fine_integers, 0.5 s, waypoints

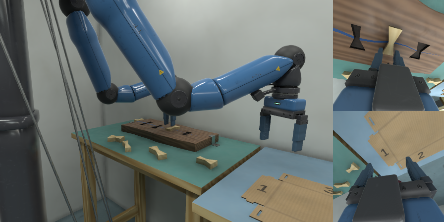R 561 -354 159, 0 0 -100, 0 -100 0, 94. L 509 247 80, 0 0 -100, 45 -89 0, 33. Base. Camera 15 -753 352, 42 89 -18, 90 -43 1
56132,-35363,15895,-31411,0,-2,9400,50914,24717,7993,30518,7310,47,3283,0,0,0

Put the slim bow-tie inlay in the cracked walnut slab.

56054,-35364,15927,-31411,0,-18,9400,34616,19900,8528,27039,15915,-24,3283,2,-2,-2
